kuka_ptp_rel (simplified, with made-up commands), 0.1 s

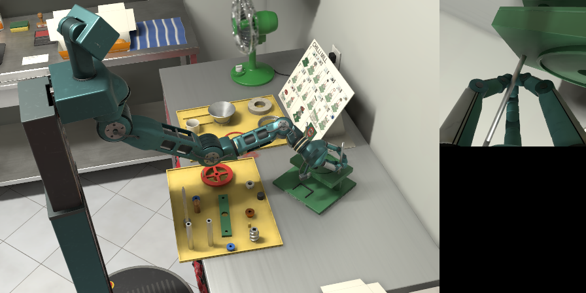R joints 5 50 54 -55 -67 -48, 797 -167 135, 83 -23 -50, 29 96 4, 0, tips 0 -7 152, 6 3 153, -6 3 152. Torso joints 629. Base. Camera -1 -1308 1356, 23 73 -64, 94 -33 -4

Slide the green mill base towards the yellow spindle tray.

PTP_REL {A1 0.02, A2 -0.39, A3 1.12, A4 0.26, A5 -0.40, A6 -0.65}
GRIP(12.5)
SET_thumb({thumb_x 0.0, thumb_y 1.0, thumb_z -1.0})
SET_index({index_x -1.1, index_y -0.1, index_z -0.9})
SET_middle({middle_x 1.0, middle_y -1.0, middle_z -1.0})
